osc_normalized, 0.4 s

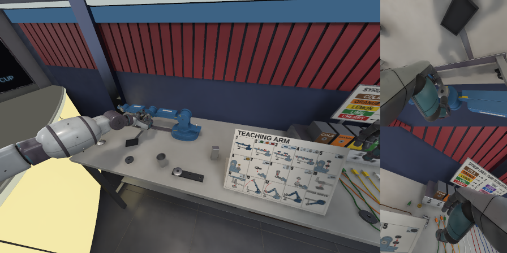R 539 -641 1113, 0 0 -100, 86 -50 -1, 54, tips 21 21 153, 30 95 154, 5 96 154. L 880 320 1002, 98 -20 0, 11 50 86, 16, tips 24 -32 134, 26 -82 135, 9 -56 79. Base. Head 3 39. Camera 186 5 1483, 78 4 -63, 5 -100 0

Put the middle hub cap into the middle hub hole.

[0.000, 0.000, 0.000, 0.000, 0.000, 0.000, 0.08, 0.000, 0.000, 0.000, 0.000, 0.000, 0.000, 0.000, 0.000, 0.000, 0.044, 0.006, 0.001, 0.012, -0.016, -0.004, 0.98, 0.000, 0.000, 0.000, 0.000, 0.000, 0.000, 0.000, 0.000, 0.000, 0.000, 0.000, 0.000, 0.000, 0.000]
